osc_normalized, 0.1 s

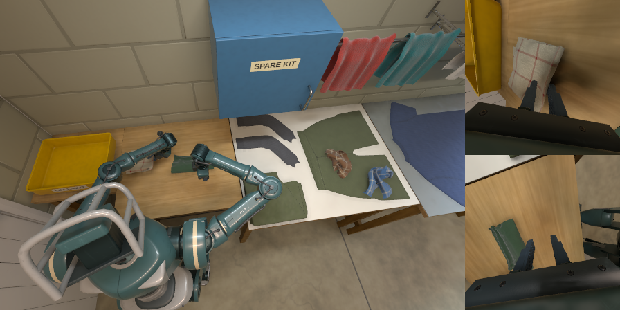R 361 -237 154, 0 0 -100, -100 -1 0, 33. L 543 66 32, -1 64 -77, 1 -77 -64, 23. Base. Camera -57 -311 1080, 48 -6 -87, -9 -100 2

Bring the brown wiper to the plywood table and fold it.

[0.000, 0.000, 0.000, 0.000, 0.000, 0.000, 0.39, 0.000, -0.053, 0.026, 0.000, 0.000, 0.000, 0.58, 0.000, 0.000, 0.000]
